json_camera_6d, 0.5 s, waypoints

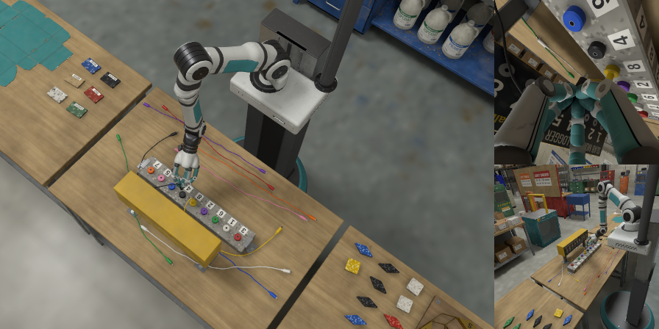R -269 79 1953, -26 90 36, 84 39 -37, 8, tips 0 -12 145, 9 -3 144, 7 9 144, -6 11 144, -11 -6 145. Base. Camera 1965, 6 -42 -90
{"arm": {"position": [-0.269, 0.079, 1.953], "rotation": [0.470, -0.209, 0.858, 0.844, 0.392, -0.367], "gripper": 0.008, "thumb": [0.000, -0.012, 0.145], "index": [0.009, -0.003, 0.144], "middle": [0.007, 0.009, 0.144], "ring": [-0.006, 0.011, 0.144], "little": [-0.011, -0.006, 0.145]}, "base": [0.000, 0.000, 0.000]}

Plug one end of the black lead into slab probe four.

{"arm": {"position": [-0.269, 0.085, 1.967], "rotation": [0.470, -0.221, 0.855, 0.847, 0.387, -0.365], "gripper": 0.000, "thumb": [0.000, -0.009, 0.143], "index": [0.005, -0.001, 0.141], "middle": [0.003, 0.004, 0.141], "ring": [-0.003, 0.005, 0.141], "little": [-0.006, -0.002, 0.141]}, "base": [0.000, 0.000, 0.000]}
